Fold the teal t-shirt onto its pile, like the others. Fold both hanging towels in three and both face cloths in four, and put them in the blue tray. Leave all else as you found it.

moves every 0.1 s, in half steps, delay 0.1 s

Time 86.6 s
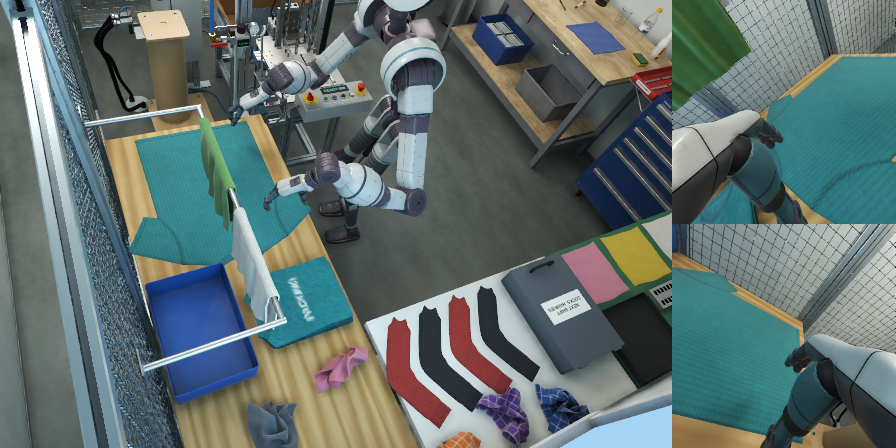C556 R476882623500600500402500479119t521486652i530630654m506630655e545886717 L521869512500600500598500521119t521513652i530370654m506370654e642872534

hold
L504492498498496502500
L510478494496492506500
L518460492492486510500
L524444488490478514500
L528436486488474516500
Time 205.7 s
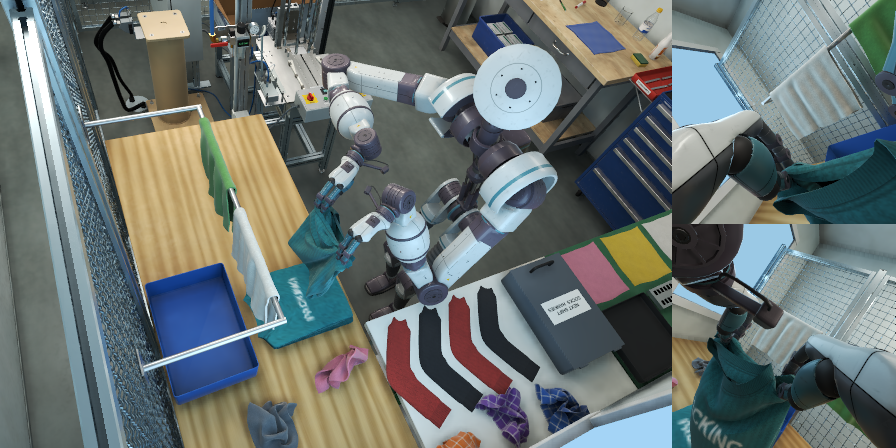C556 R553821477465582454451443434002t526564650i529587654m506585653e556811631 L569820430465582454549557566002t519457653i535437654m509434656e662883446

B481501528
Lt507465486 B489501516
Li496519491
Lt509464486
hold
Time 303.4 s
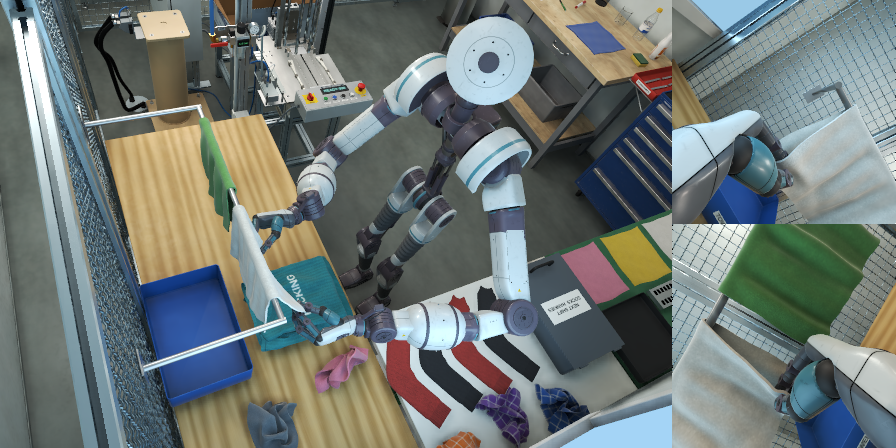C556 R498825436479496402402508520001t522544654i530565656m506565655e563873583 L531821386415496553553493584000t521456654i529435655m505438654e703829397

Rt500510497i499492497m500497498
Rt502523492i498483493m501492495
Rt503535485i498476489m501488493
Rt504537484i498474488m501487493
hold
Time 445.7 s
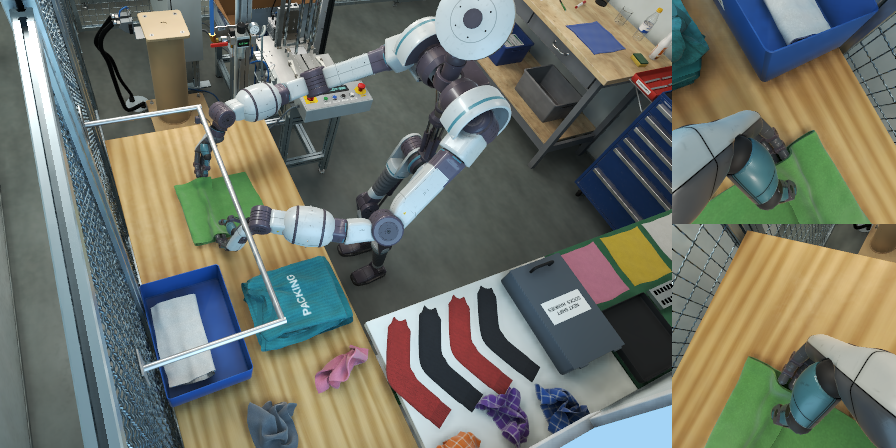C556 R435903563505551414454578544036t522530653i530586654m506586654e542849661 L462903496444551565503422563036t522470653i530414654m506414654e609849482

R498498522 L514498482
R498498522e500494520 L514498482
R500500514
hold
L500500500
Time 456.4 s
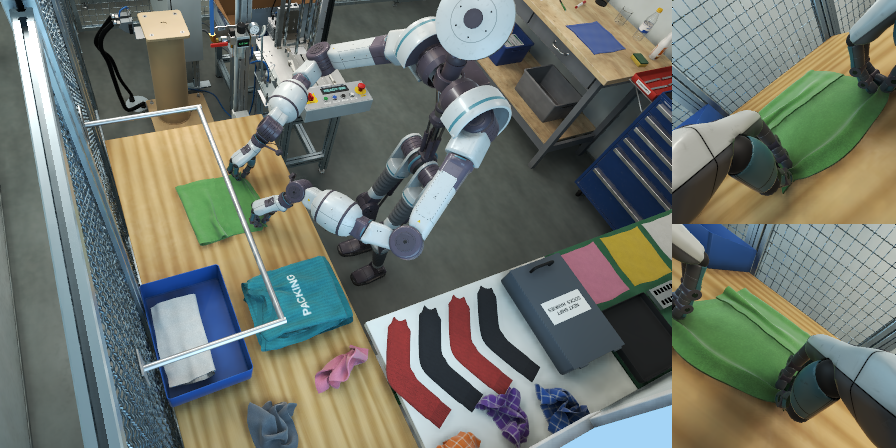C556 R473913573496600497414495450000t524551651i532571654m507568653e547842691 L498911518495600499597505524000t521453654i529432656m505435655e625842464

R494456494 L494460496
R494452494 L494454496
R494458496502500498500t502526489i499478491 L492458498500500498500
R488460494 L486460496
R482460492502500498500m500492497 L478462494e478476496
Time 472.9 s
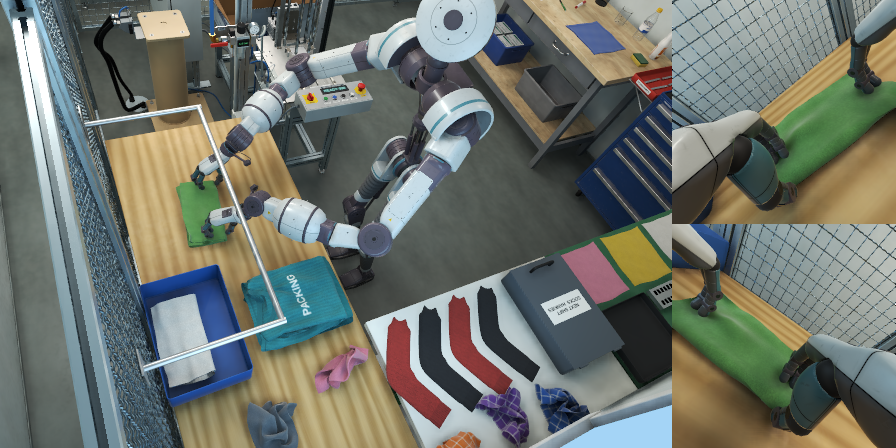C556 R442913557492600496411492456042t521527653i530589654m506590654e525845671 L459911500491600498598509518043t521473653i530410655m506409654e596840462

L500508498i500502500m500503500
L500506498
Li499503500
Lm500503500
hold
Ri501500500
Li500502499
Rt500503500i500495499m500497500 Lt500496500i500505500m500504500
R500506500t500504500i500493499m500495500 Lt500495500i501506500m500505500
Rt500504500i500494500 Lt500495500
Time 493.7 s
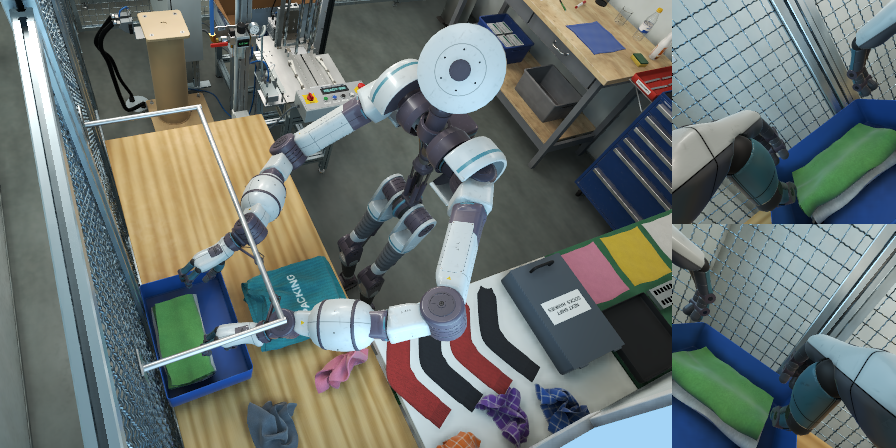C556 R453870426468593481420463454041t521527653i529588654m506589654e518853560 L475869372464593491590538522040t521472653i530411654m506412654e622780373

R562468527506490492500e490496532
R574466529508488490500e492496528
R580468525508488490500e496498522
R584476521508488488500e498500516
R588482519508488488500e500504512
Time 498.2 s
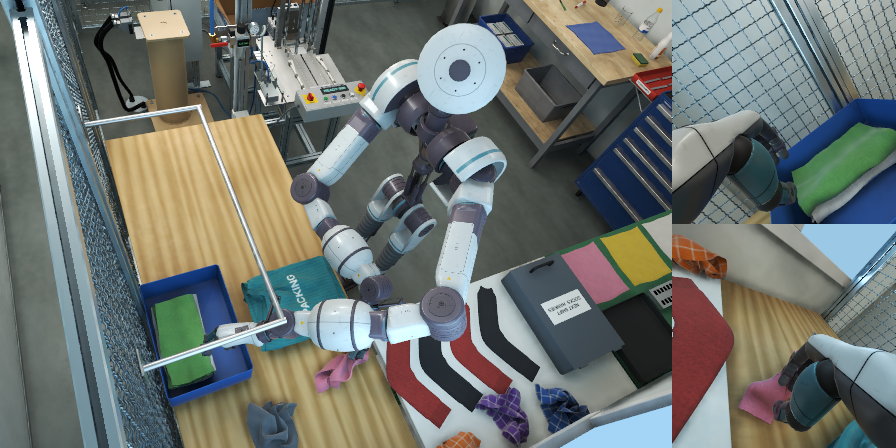C556 R593901389499600497471497404028t522535652i530583654m506584655e540851515 L475869372463593491590538522040t521472653i530411654m506412654e622780373

R500502502500500500500t500499500
hold
hold
hold
R506526490t500499500i500501500m500501500
R510546484t500498500i500502500m500503500
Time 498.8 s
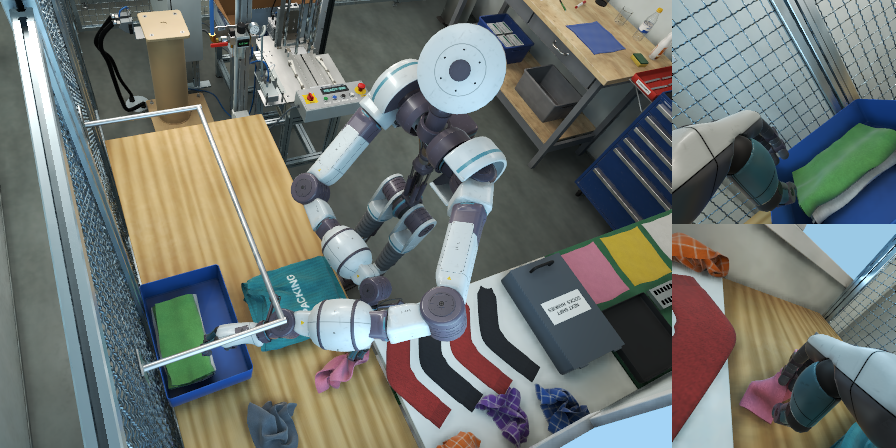C556 R593902389499600497472497404031t521532653i530584655m506584655e540852516 L475869372464593491590538522040t521472653i530411654m506412654e622780373

R508538488
R502514496i500502500
hold
Rm500502500
hold
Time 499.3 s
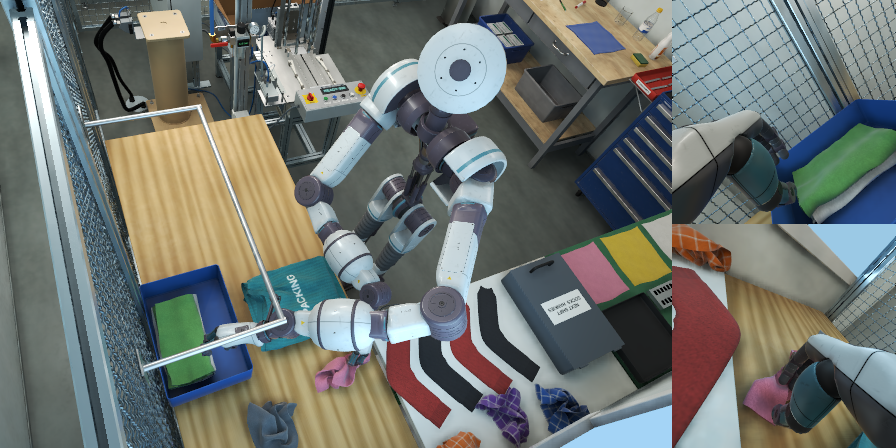C556 R594908387499600497472496404035t521530653i530586655m506585654e544854515 L475868372464593491590538522040t521472653i530411654m506412654e622780373

Ri501502499
R500510498
R500514498m500502501
R500516500i500501501
R500514500i500501501
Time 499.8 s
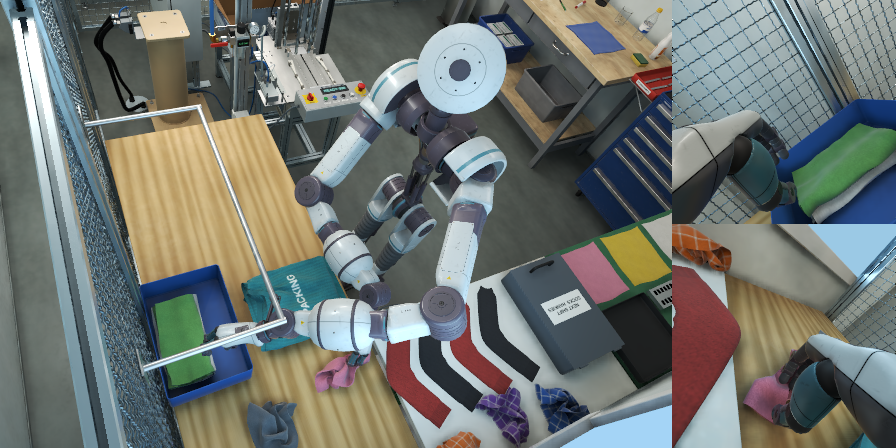C556 R594909387499600496472496404035t521530653i530586653m506586654e544854515 L475869372464593491590538522040t521472653i530411654m506412654e622780373

R500510500
R500506500i500501501
hold
hold
R498506500
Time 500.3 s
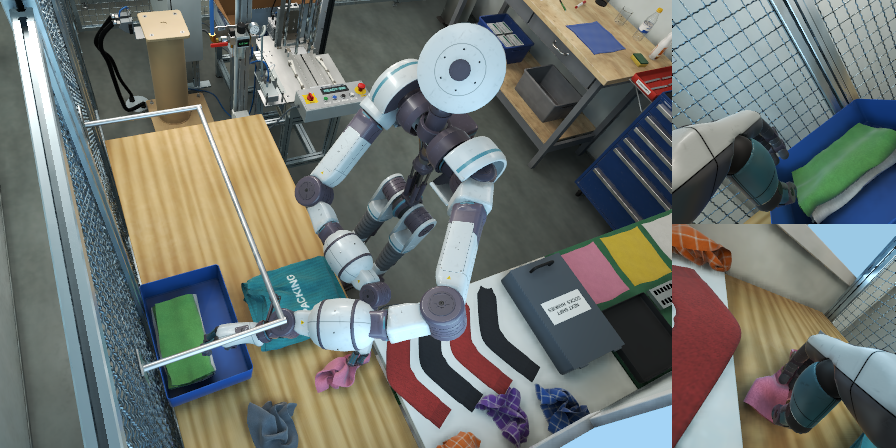C556 R594909387499600496472496404035t521530653i530586655m506586654e544855515 L475869372464593491590538522040t521472653i530411654m506412654e622780373

hold
R498506500m500503501
hold
R500504498
Rm500502502
R498506500
R498506500
hold
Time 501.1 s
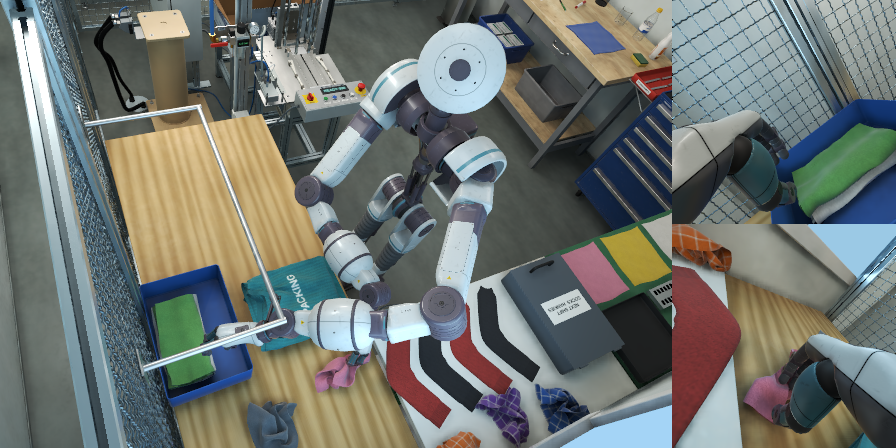C556 R594909387499600496472496404036t521530653i530586655m506586655e544854515 L475868372464593491590538522040t521472653i530411654m506412654e622780373

Ri500501500
hold
Rm501502500
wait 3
Rt500503500i500497500m499497500
Rt500505500i500495500m499495500
Ri500495500
R500504500t500504500i500495500m500495500
Rt500504500i500495500m500495500
Ri500494500m500495500
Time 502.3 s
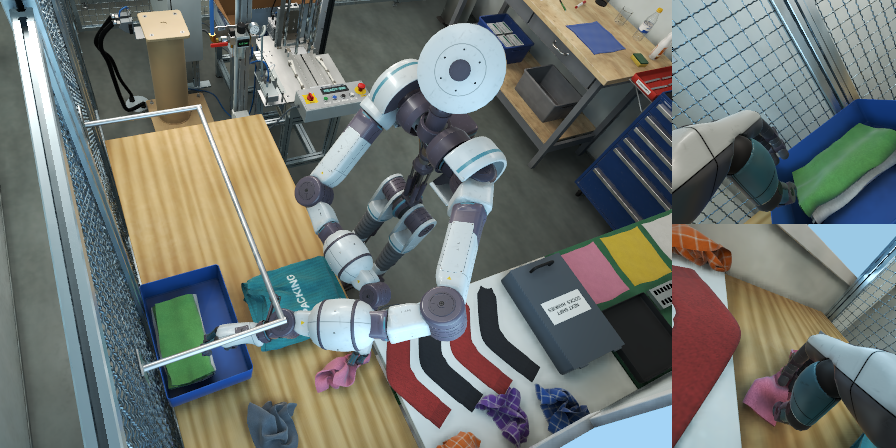C556 R594909387499600496472496404026t521535653i530582655m506582655e544854515 L475869372464593491590538522040t521472653i530411654m506412654e622780373

Rt500504500i500494500m500494500
Rt500504500i500494500m500494500
Rt500504500i500494499m500494499
R500506502t500504500i500494499m500494499
Rt500504500i500494500m500494500
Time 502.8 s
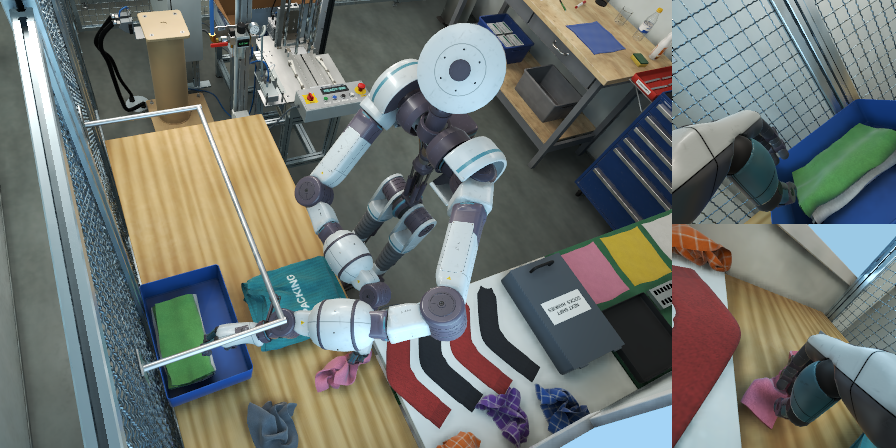C556 R594909387499600496472496404013t522541653i530573655m505575655e544854515 L475868372464593491590538522040t521472653i530411654m506412654e622780373

Rt500504500m500495500
Rt500505500i500494500m500494500
R500506500t500505500i500493499m500494500
Rt500506500i500492499m500494500
Rt500507499i500497499m500494500
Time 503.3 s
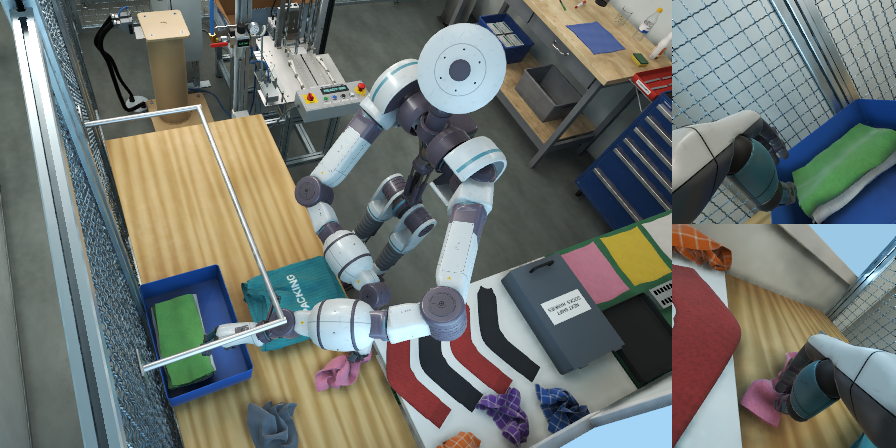C556 R594909387499600497472496404003t522544654i530568656m505567655e544854515 L475868372464593491590538522040t521472653i530411654m506412654e622780373

Rt500510497i499492497m501497499
R500506500t502524492i499483494m501493497
Rt504536486i498476490m501490495
Rt504540483i498475488m501489494
R500504502
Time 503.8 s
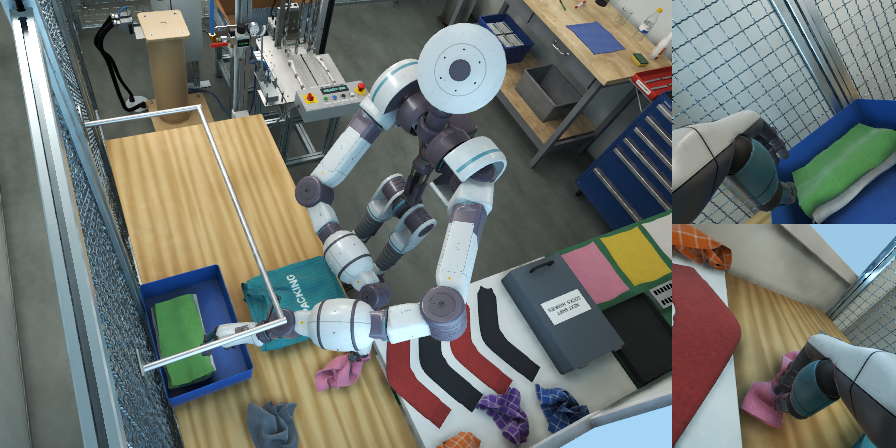C556 R594910387499600497472497404000t522545655i531564655m506558653e544855515 L475868372464593491590538522040t521472653i530411654m506412654e622780373

Ri497474488m500497498
R498506500
Rt504536484
hold
hold
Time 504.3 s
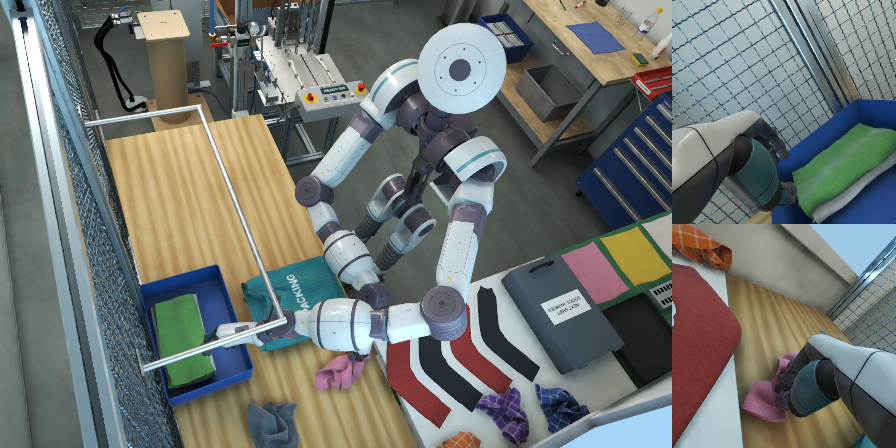C556 R594910387499600497472497404000t522549654i531567656m506553650e544855515 L475868372464593491590538522040t521472653i530411654m506412654e622780373

R500506500
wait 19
R500498498
R498494496
R498486496
R498480498500498500500
R498474500
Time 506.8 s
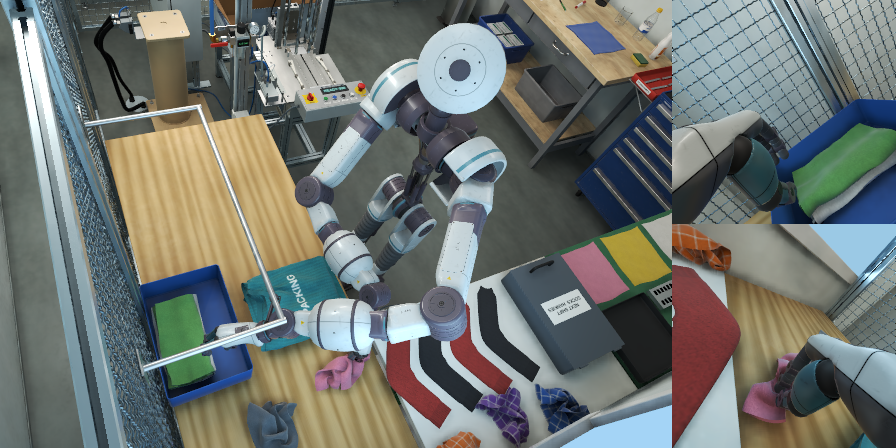C556 R594908387499600497472497404000t521549654i531567656m506553650e544854515 L475869372464593491590538522040t521472653i530411654m506412654e622780373

R496472500
R498472498
R498474498
R500478498
R500484498
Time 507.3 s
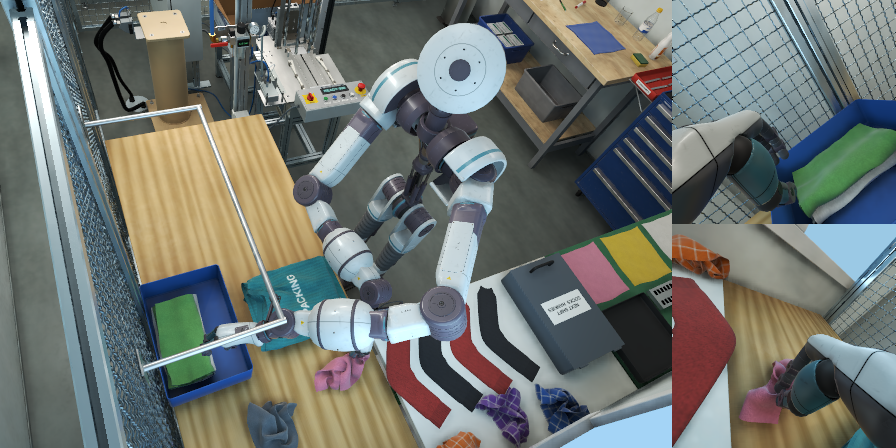C556 R593901386499600497473497404000t521550653i531568656m506554650e542852514 L475868372464593491590538522040t521472653i530411654m506412654e622780373

R500494500
hold
hold
R500500500
hold
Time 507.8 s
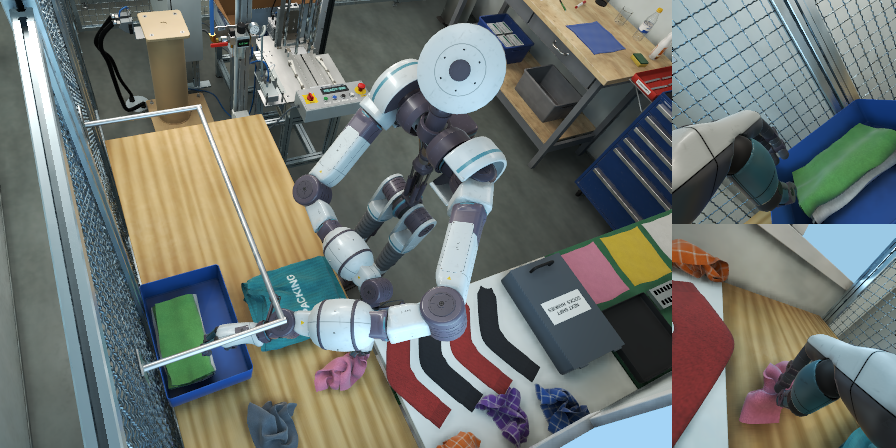C556 R593899386499600497473497404000t521551653i531568656m506554650e542852514 L475869372464593491590538522040t521472653i530411654m506412654e622780373

hold
hold
R500500502e494494500
hold
R498500500
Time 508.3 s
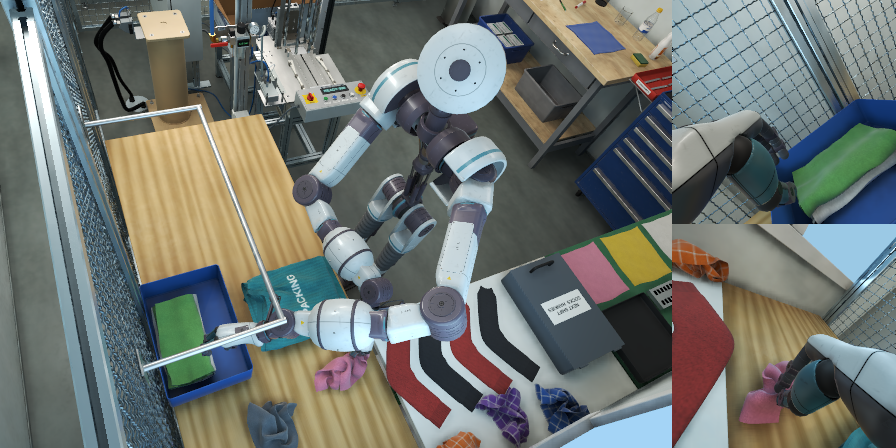C556 R593899386499600497473497404000t521551653i531568656m506554650e542851514 L475869372464593491590538522040t521472653i530411654m506412654e622780373

hold
hold
R500500500
hold
hold
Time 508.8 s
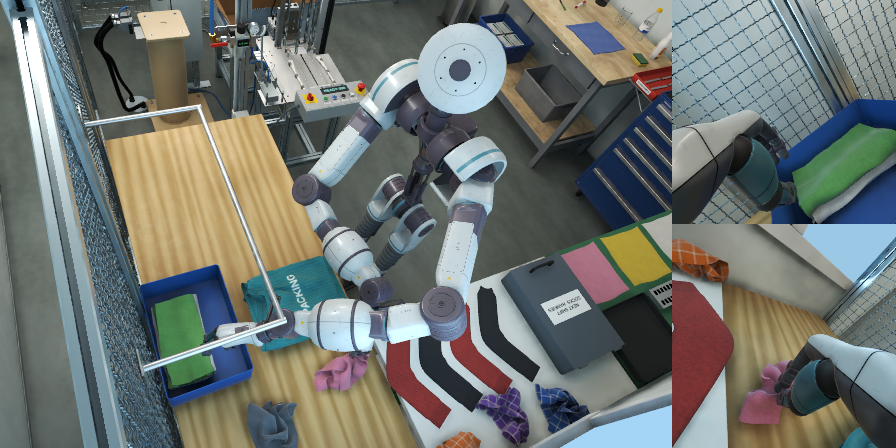C556 R593899386499600497473497404000t521553653i531566656m506554650e541851513 L475869372464593491590538522040t521472653i530411654m506412654e622780373

hold
Rm501496498
hold
Rt501496501i499501499m500509503
hold
Rt500497501i499499499m500508503
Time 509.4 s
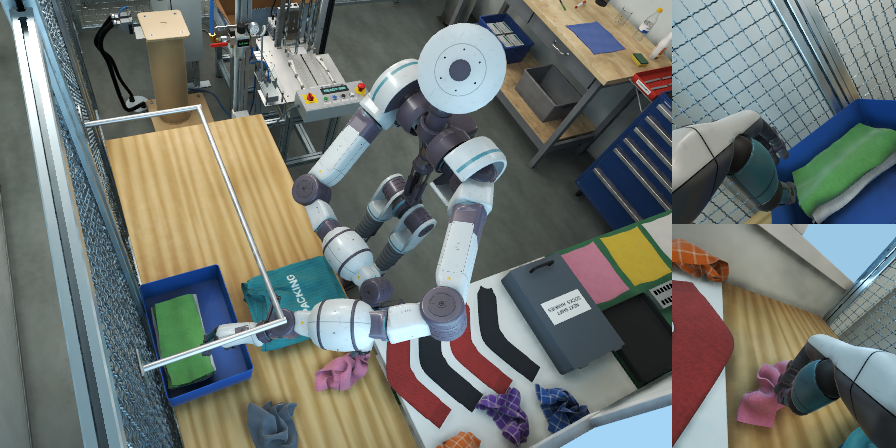C556 R593899386499600497473497404000t521554652i531566656m506557651e541851514 L475869372464593491590538522040t521472653i530411654m506412654e622780373

Rt503523490i498481491m501498499
Rt503521491i498481492m500498499
Rt502512495i499488495m499500500
Rt501505498i500492498m499502502
Rt500497500i501497499m499505503
Rt500497500i500498499m499505503
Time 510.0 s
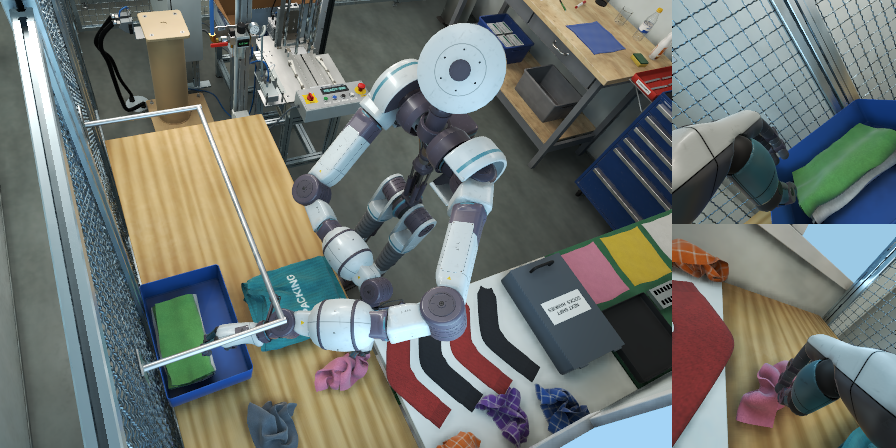C556 R593899386499600497473497404000t521555652i531567656m505560652e541851514 L475869372464593491590538522040t521472653i530411654m506412654e622780373

Ri500498499
hold
R500500504498498500500t500497500i500502500m500503500
R502502510492496502500t500486501i501512501m500512501
R502506518486494504500t500476501i501519501m501518500
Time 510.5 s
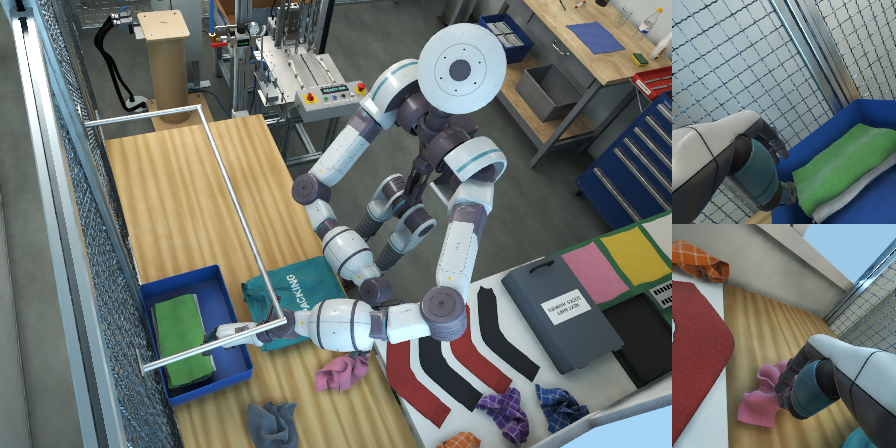C556 R593899387499600496474495404000t520551652i531567655m504566654e541851514 L475869372464593491590538522040t521472653i530411654m506412654e622780373

R504508526482490504500t501477500i500520500m501514499
R506510530480488504500t501486500i499514499m501514500
R506510530478488504500i499506499
R504508524480490502500i499502500
R504508520486492502500t500500501
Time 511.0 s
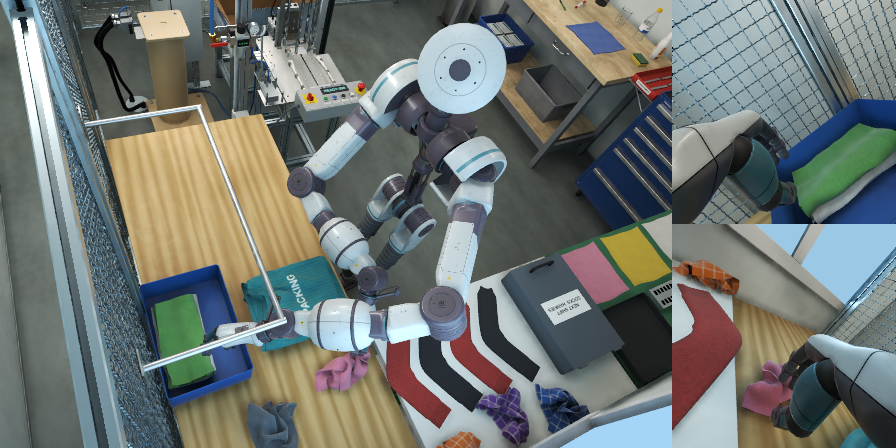C556 R594901393496597478483478404042t521526653i531589655m506588655e537856526 L475869372464593491590538522040t521472653i530411654m506412654e622780373

R502506512492494502500
Ri500499500
R500500500t500501500
Rt500501500
hold
hold
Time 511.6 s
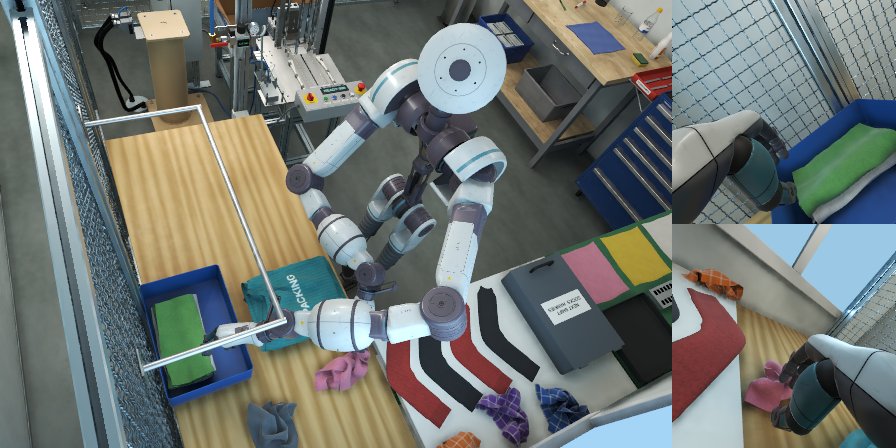C556 R595902395496596473486473405041t521527653i530589655m506589655e536858532 L475869372464593491590538522040t521472653i530411654m506412654e622780373

hold
R500524470496492500500t500502500i500496500m500497500e502494486
R501542446492486500500i500497499m500498499e508494474
R499534458494490500500t501510498i499493498m500496499
R500514484t500503500i500499500m500498500
Rt500505499i500497500m500498500
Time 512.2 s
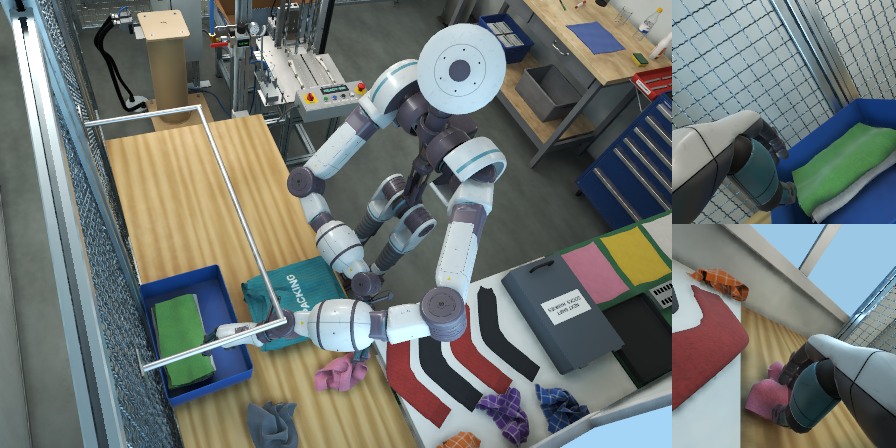C556 R595908387498595470493470405031t522533653i530583654m506585654e537858528 L475869372464593491590537522040t521472653i530411654m506412654e622780373

Rt500507498i500494499m500497499
Rt501509498i500493498m500496499
Rt500496501i500503500m500501500
hold
R498504498i500506502m500503501
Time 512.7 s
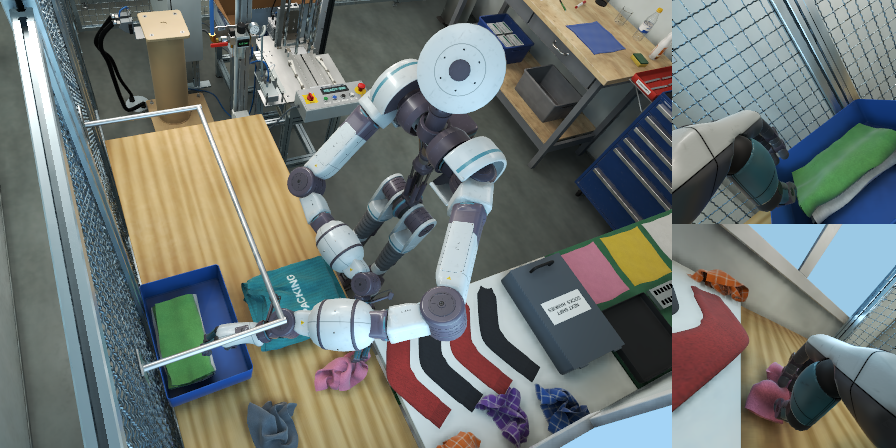C556 R595908387498595469493469405025t522537652i530580653m506583654e537858528 L475869372464593491590538522040t521472653i530411654m506412654e622780373

R500508500
R500512500
R500512498
R500512496
R500510498
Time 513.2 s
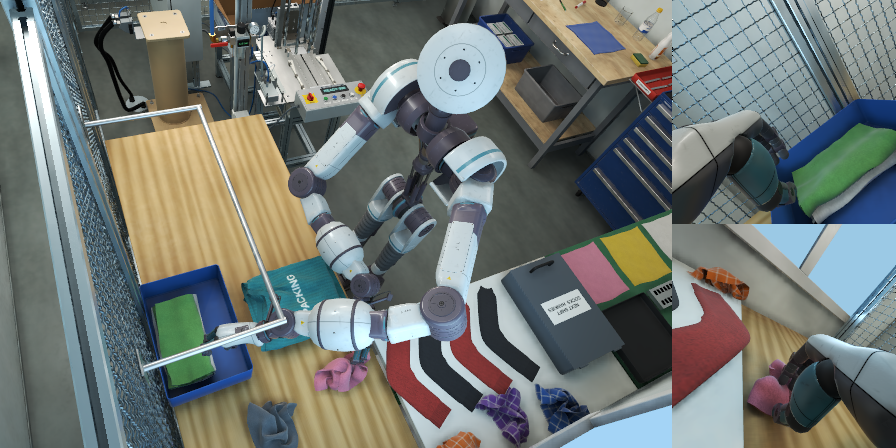C556 R595910387498595469493469405033t522532653i530585655m506585654e538859528 L475868372464593491590538522040t521472653i530411654m506412654e622780373

hold
R498504500
R500506498i500500499
hold
Rt500499500
hold
R498506500
Rt500498501
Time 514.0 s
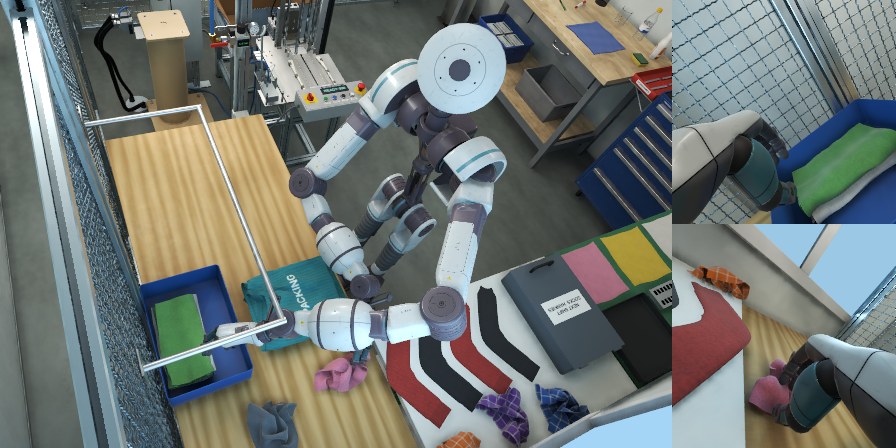C556 R595911386498595469493469405032t522532653i530585654m506585654e539859528 L475869372464593491590538522040t521472653i530411654m506412654e622780373

Ri499501501
R500506498
hold
Rm501500500
R498508500
Ri501500500
Rt500497500
hold
Rm499500501
R498506498502500500500t500503500i500496500m499497500
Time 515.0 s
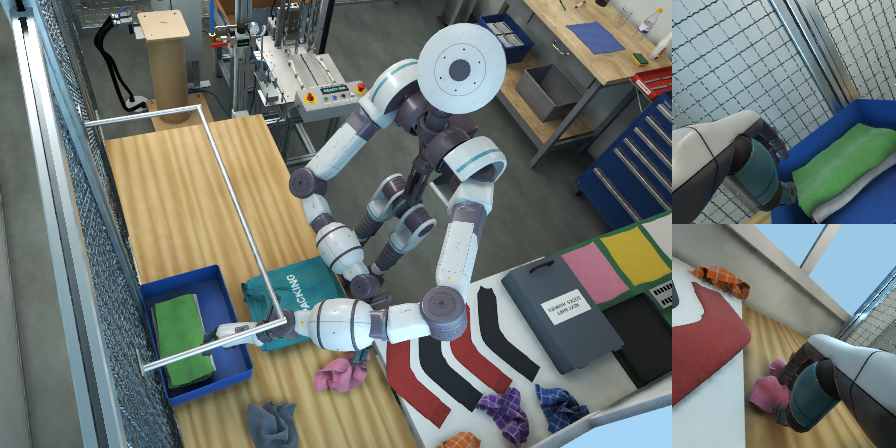C556 R595911386498595469493469405033t521532653i530585655m507585654e539859528 L475869372464593491590538522040t521472653i530411654m506412654e622780373

R498506498504500500500i500494500m499495500
R498506498506500500500m500494500
R498506498508500500500t500503501i500494500m500495500
R498506498508500498500t500503501i500493500m500494500
R498506500510500498500t500504500i500493499m500494499
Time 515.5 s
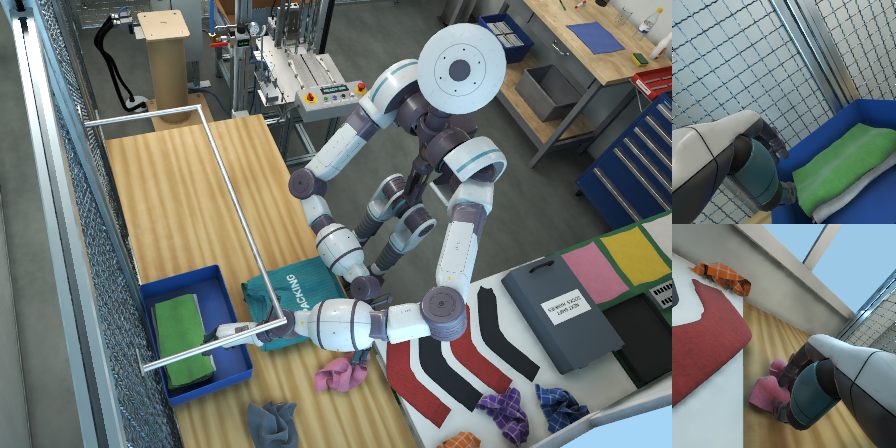C556 R595911386498596473493473404024t521535653i530579655m506579655e538857526 L475868372464593491590538522040t521472653i530411654m506412654e622780373

Rt500506499i500492499m500494499
R500508500t500507499i500492499m500494499
Rm500494500
Ri500499499
Rt500505500m500500499
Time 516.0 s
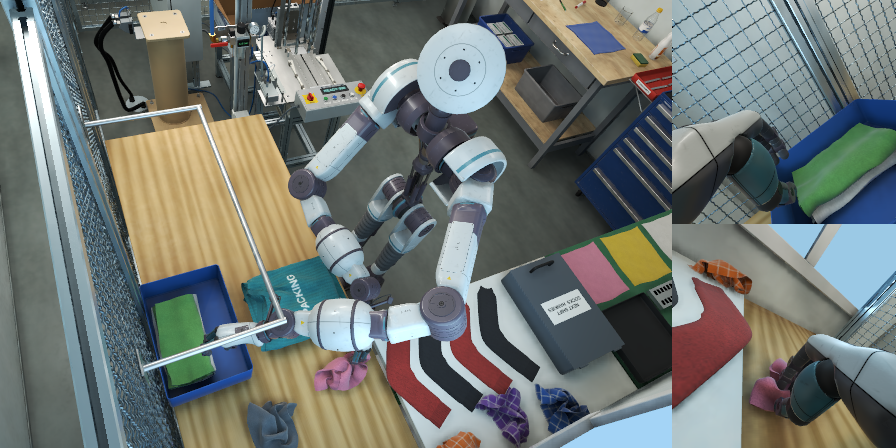C556 R595911386499597476493476403012t521541653i530573656m505574655e538856524 L475869372464593491590538522040t521472653i530411654m506412654e622780373

Rt500505500
Rt500506500
R498508500502500500500t500507500
Rt501507499m501500500
Rt501508498i499495499m501498500
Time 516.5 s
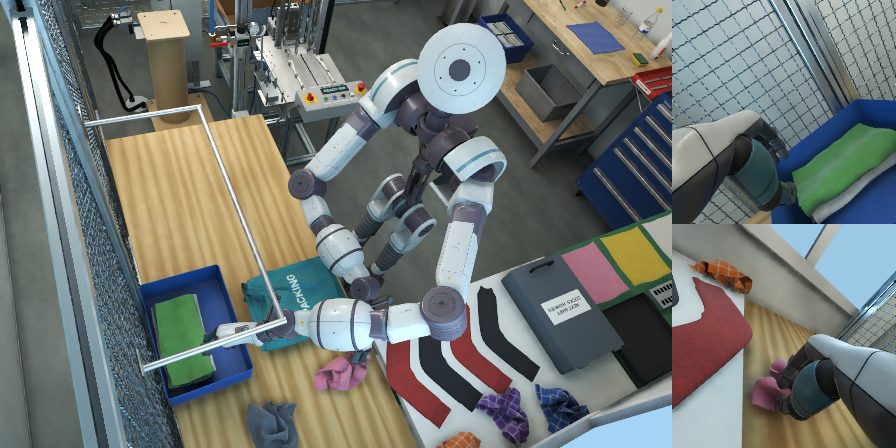C556 R595911386499597477493477403010t521544654i530575655m505575654e538856524 L475868372464593491590538522040t521472653i530411654m506412654e622780373

Rt502520493i499487496m501493498
Rt504531487i499479492m500489496
Rt504533485i499478491m500488495
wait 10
R498498500
R496494500504502500500
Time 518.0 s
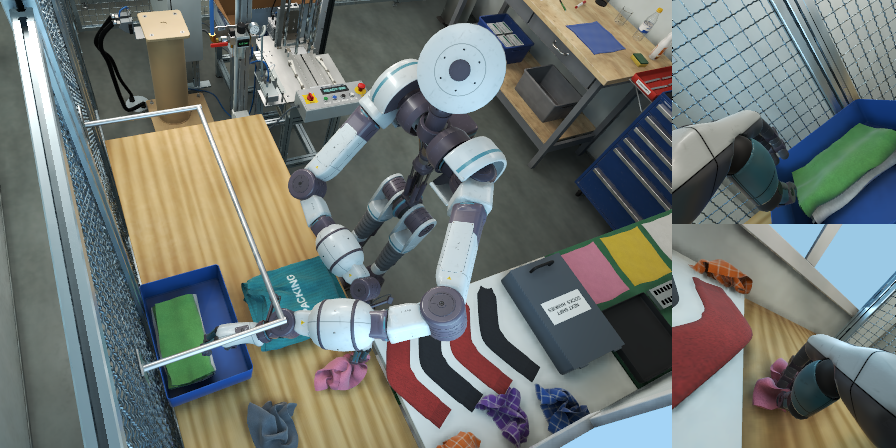C556 R595911386499597477493477403003t521550653i529573654m505573654e538856524 L475868372464593491590538522040t521472653i530411654m506412654e622780373

R494486500
R494476498504504500500
R494470498504504500500
R496468500504504500500
R496470500504504500500
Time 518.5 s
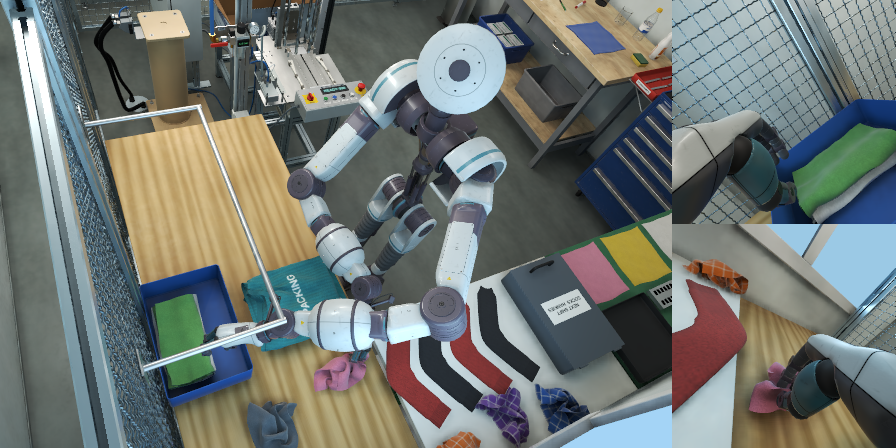C556 R594906386498598479490479403002t521550652i529573654m505572654e537854522 L475868372463593491590538522040t521472653i530411654m506412654e622780373

R496470498504504500500e490480486
R494470498504504500500
R494470498504504500500
R498476500504502500500
R498482500504502500500
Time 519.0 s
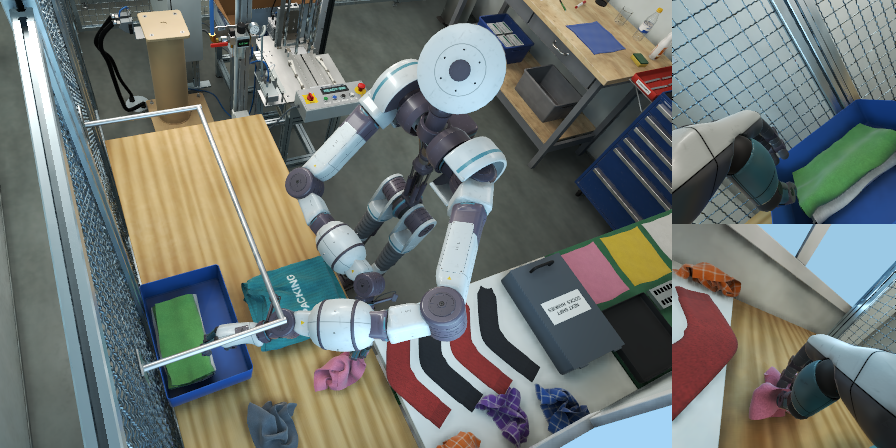C556 R592898386498598482487482403001t520550652i529573654m505572654e535850519 L475868372464593491590538522040t521472653i530411654m506412654e622780373

R498490500
hold
hold
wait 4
R498500500
hold
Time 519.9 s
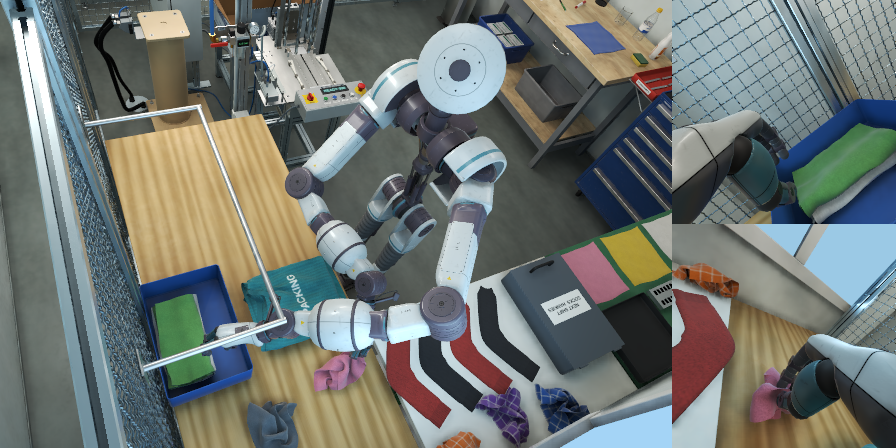C556 R592896386497599484486484402001t520550652i529573654m505572654e534849518 L475868372464593491590538522040t521472653i530411654m506412654e622780373

hold
hold
R500480502496500500500
R498460506494502500500
R494436512492502502500e480488510
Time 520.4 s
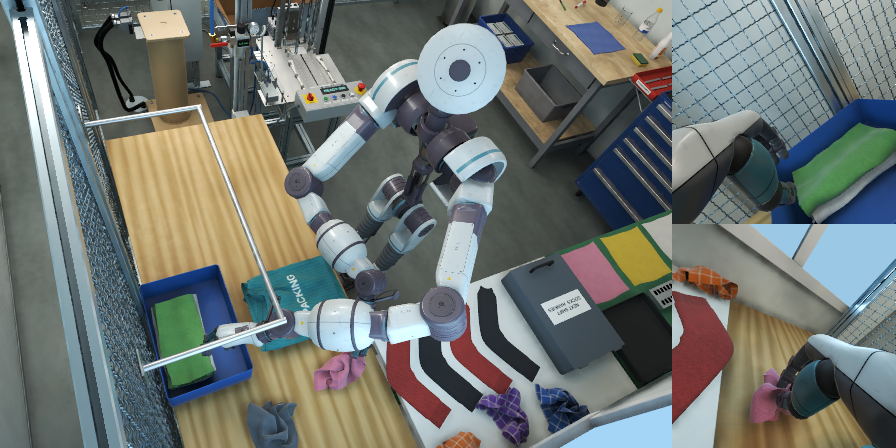C556 R591893386497598482486482403001t520550652i529573654m505572654e534849519 L475869372464593491590538522040t521472653i530411654m506412654e622780373

R490422516490502502500e472484512
R488414520488504502500e472482516
R488414524488504502500e474484518
R486414526488504502500i500479491e472484518
R486416526488502502500e472484518
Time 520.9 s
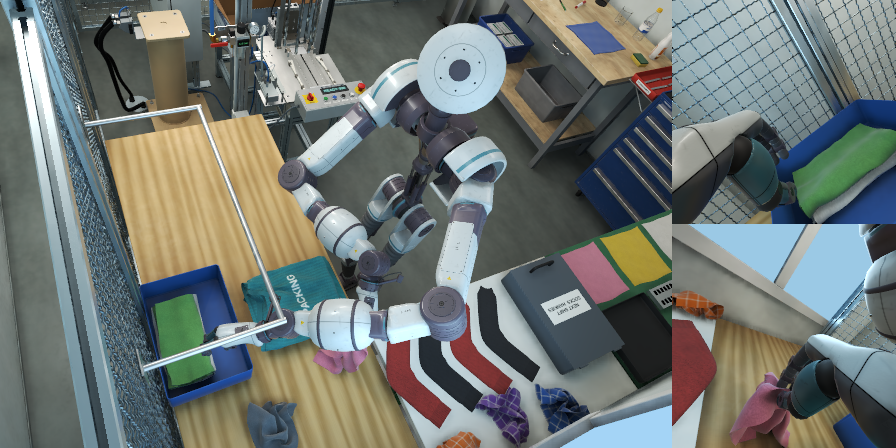C556 R588871390495596472483472406001t520551652i529573654m505572654e527845523 L475868372463593491590538522040t521472653i530411654m506412654e622780373

R484418528488502504500e474484518
R482414530488504504500e474480518
R482418536490504502500e474480520
R480424540490504502500e472482522
R477424542490504502500e470480524
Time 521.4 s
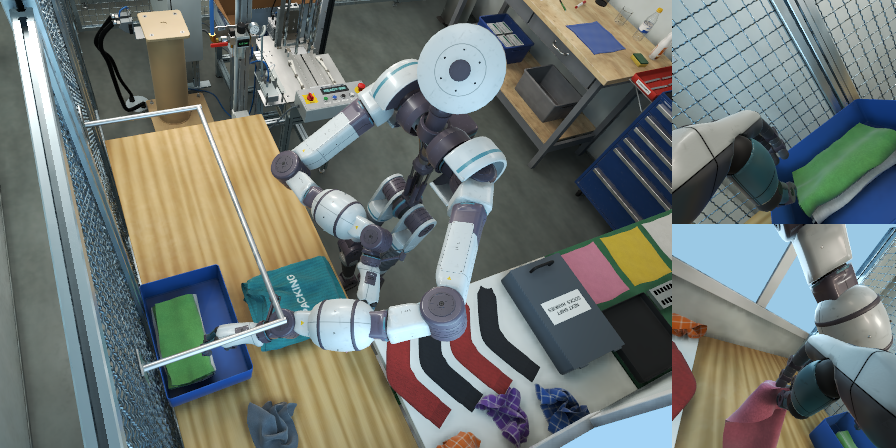C556 R583849399492592462481461410000t521551652i531573654m505571653e520841528 L475869372464593491590538522040t521472653i530411654m506412654e622780373

R475424544490502504500
R475424544490502504500
R473428546490504502500
R469428544492504502500e470474528
R465428542492502502500e466466528
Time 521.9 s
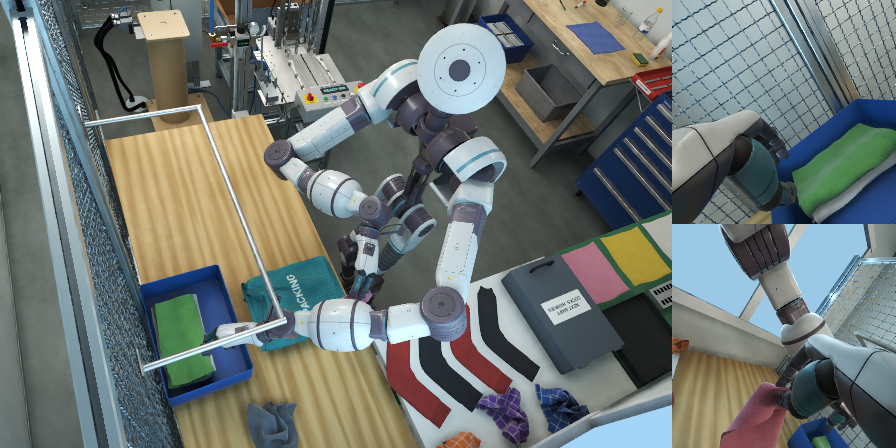C556 R577829410489588453479452415000t521551652i531573654m505571653e513836535 L475869372464593491590538522040t521472653i530411654m506412654e622780373

R462426538494502502500e466462528
R458430535496502502500e468462528
R452430531496502502500e468458530
R448434529496502502500e468462536
R442440533496504502500e469466544
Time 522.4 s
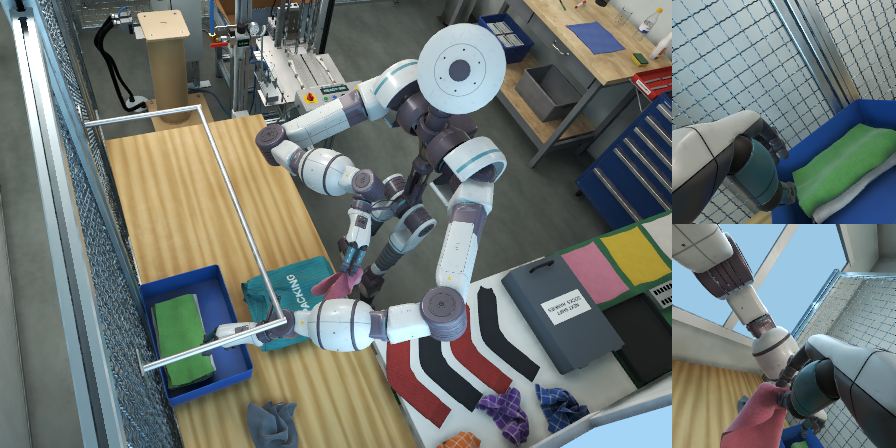C556 R565810419487585449478447418000t521552652i531573654m505571653e504827543 L475869372464593491590538522040t521472653i530411654m506412654e622780373

R436448537496504502500e469468556
R429462541496502500500e473478572
R427478545496502500500e477488584
R423488547496504502500e481492592
R421490547496504502500e487492594
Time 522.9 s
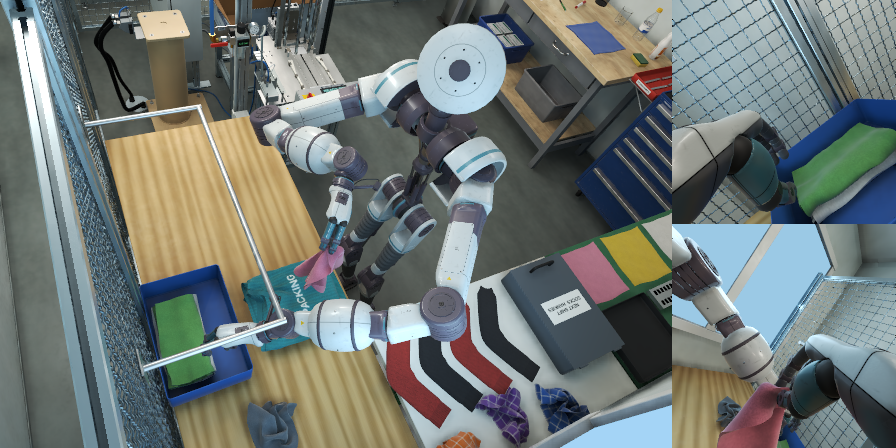C556 R547799430484583446477444421000t521552652i531573654m505571653e497820560 L475869372464593491590538522040t521472653i530411654m506412654e622780373

R421492547496504502500e491492596
R423496547496504500500e495492596
R423496547496504500500e497490596
R429496545496504502500e501488588
R456498529
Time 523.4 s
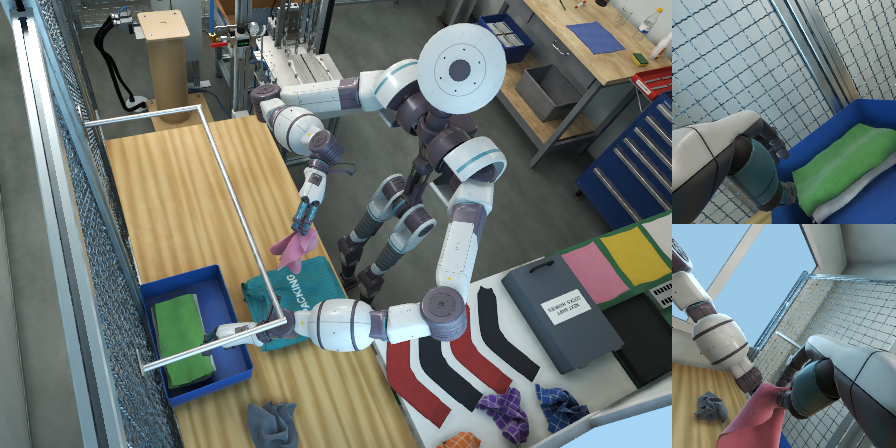C556 R526798443481580444474440424000t521552652i531573654m505571653e494817585 L475869372464593491590538522040t521472653i530411654m506412654e622780373

R484500510
hold
hold
hold
R500500502
